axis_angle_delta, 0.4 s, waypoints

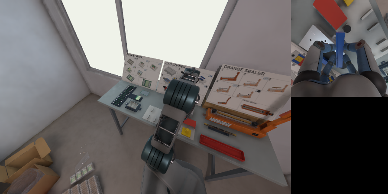R 525 -7 952, 0 0 -100, 28 96 0, 32, tips 0 -24 157, 27 0 158, 0 26 157, -26 0 156. Base. Camera 20 176 1521, 69 10 -71, 15 -99 0

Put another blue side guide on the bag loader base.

position: 2.5 -1.4 -0.8; rotation: -0.01 -0.01 1.00 38.9; gripper: 1.7; thumb: 0.0 1.0 -0.4; index: -1.6 0.0 -0.7; middle: 0.1 -1.4 -0.6; ring: 1.1 0.0 -0.5
base: 0.0 0.0 0.0
